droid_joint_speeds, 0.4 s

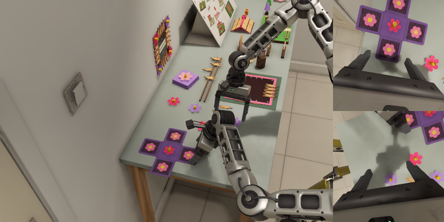R joints -44 129 23 111 -47 40 -56, 418 -229 94, 8 40 -91, 98 -20 0, 96. L joints 64 -3 -71 74 -145 88 61, 527 -84 40, 45 -5 -89, -12 -99 -1, 96. Torso joints 379. Base. Camera 381 715 1056, 20 -68 -70, -97 -21 -8

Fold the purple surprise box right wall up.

[0.00, 0.00, 0.00, 0.00, 0.00, 0.00, 0.00, 0.13, -0.04, -0.01, -0.02, -0.09, -0.02, -0.10, -0.02, 0.15, 0.000, 0.000, 0.000, 0.000]
